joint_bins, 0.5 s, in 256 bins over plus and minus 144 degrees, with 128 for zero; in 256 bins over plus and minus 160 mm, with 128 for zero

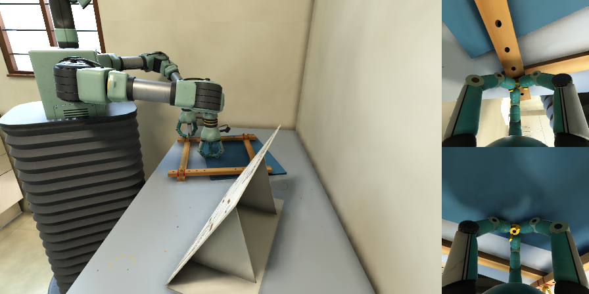R joints 84 24 -107 93 -121 85 -22, 500 -97 8, 0 0 -100, -35 -94 0, 15, tips 0 -17 133, 12 7 133, -13 7 133. L joints 92 26 -115 105 -117 79 -39, 459 111 28, -1 1 -100, -10 -99 -1, 10, tips 0 15 131, 8 -5 130, -12 -8 132. Torso joints 377. Base. Camera 131 -1026 500, 38 83 -41, 91 -40 1

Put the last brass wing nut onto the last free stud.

133 130 129 130 131 131 123 0 128 131 126 125 126 125 131 126 125 128 128 128 128 128 128 128 0 128 128 128 128 128 128 128 128 128 128 128 128 128
